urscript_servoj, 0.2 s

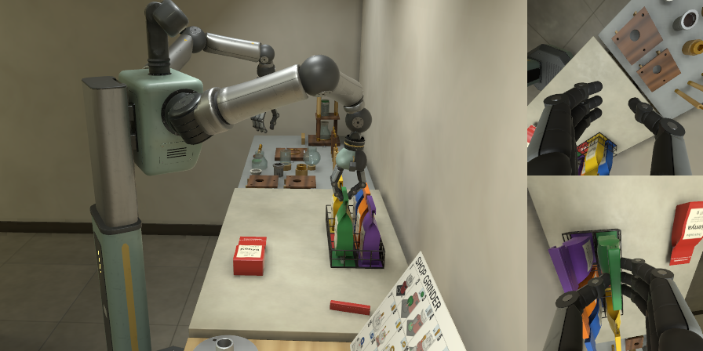R joints 121 43 -131 99 -68 26 -10, 524 -289 224, -11 7 -99, -87 48 13, 8, tips 0 -13 143, 23 13 146, 0 12 146, -23 12 146. L joints 125 40 -139 78 -72 30 -43, 601 399 275, 0 0 -100, 96 27 0, 38, tips 0 29 145, 23 -27 146, 0 -27 147, -23 -27 147. Torso joints 742. Base. Camera -386 -1587 821, 42 85 -32, 90 -44 -1
servoj([2.1150, 0.7453, -2.2877, 1.7279, -1.1949, 0.4584, -0.1663]) # right
rq_move(239) # right
set_thumb([0.000, -0.013, 0.143]) # right
set_index([0.023, 0.013, 0.146]) # right
set_middle([0.000, 0.012, 0.146]) # right
set_ring([-0.023, 0.012, 0.146]) # right
servoj([2.1856, 0.7017, -2.4214, 1.3681, -1.2481, 0.5264, -0.7463]) # left
rq_move(178) # left
set_thumb([0.000, 0.029, 0.145]) # left
set_index([0.023, -0.027, 0.146]) # left
set_middle([0.000, -0.027, 0.147]) # left
set_ring([-0.023, -0.027, 0.147]) # left
set_torso([0.742])
set_base([0.000, 0.000, 0.0000])

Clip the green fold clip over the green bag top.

servoj([2.0629, 0.7551, -2.2740, 1.7275, -1.1745, 0.4149, -0.1633]) # right
rq_move(255) # right
set_thumb([0.000, 0.020, 0.121]) # right
set_index([0.023, -0.007, 0.137]) # right
set_middle([0.000, -0.009, 0.137]) # right
set_ring([-0.023, -0.009, 0.137]) # right
servoj([2.1861, 0.7035, -2.4211, 1.3708, -1.2479, 0.5250, -0.7453]) # left
rq_move(177) # left
set_middle([0.000, -0.026, 0.146]) # left
set_ring([-0.023, -0.027, 0.146]) # left
